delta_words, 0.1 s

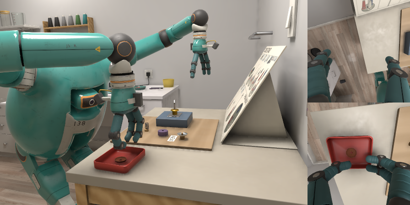R -74 227 591, 1 100 1, 35 -1 94, 30, tips 0 -24 129, 12 23 131, -12 23 131. L 202 105 1122, 0 100 0, -57 0 -82, 126, tips 0 75 145, 12 -74 147, -12 -74 147. Camera 266, -1 20 98, 100 4 0

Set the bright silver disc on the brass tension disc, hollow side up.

R right 37 up 12 away 27 ccw 8t500500500i500500500m500500500 L right 0
